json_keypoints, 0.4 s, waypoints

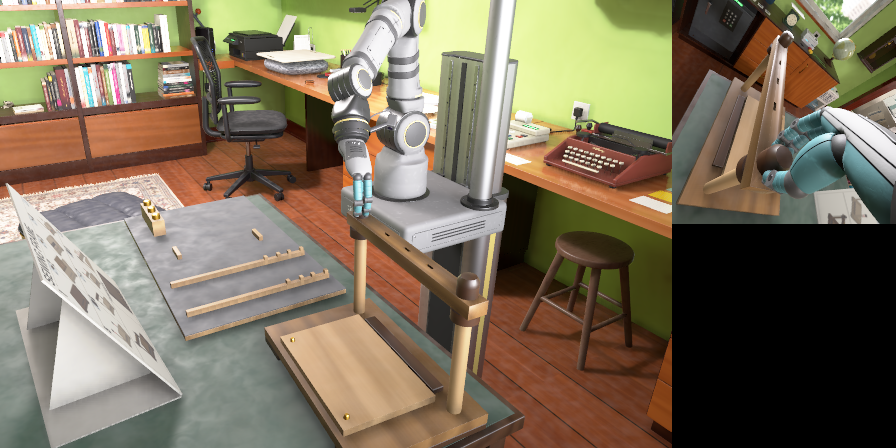R 361 300 245, -1 -1 -100, 45 89 -1, 21, tips 12 22 104, 21 57 105, 5 55 105. Base. Camera 830 1055 620, -44 -79 -42, -87 49 0
{"arm": {"points": [361.5, 301.3, 364.7, 351.4, 281.9, 244.9, 369.9, 318.6, 244.5], "thumb": [11.7, 22.3, 104.0], "index": [20.6, 56.6, 105.2], "middle": [5.4, 55.3, 105.0]}, "base": [0.0, 0.0, 0.000]}

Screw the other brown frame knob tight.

{"arm": {"points": [359.7, 301.7, 364.7, 346.5, 297.4, 244.8, 371.0, 306.4, 244.6], "thumb": [14.8, 37.0, 100.0], "index": [18.8, 48.8, 103.3], "middle": [4.6, 48.6, 103.0]}, "base": [0.0, -0.1, 0.000]}
